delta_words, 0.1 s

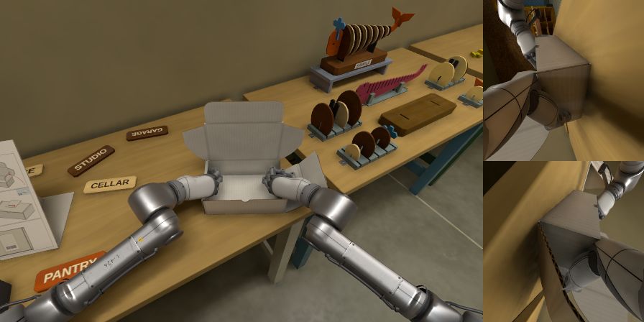R 119 586 491, 1 37 93, -100 -1 2, 10, tips 17 32 122, 18 70 124, 7 47 80, -11 44 71. L -110 592 478, -2 52 86, -100 0 -2, 5, tips 17 -40 133, 24 -61 134, 7 -62 134, -11 -61 131. Base. Head 0 47. Camera 636, 0 73 68, 100 0 0

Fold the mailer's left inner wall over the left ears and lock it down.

R right 1 up 13 near 2 tipaway 1 open 1t500500501i499500499m500500500r500500500 L left 1 down 6 away 2 tipaway 0 close 5t502483494i499506498m500504498r500502499 E501500
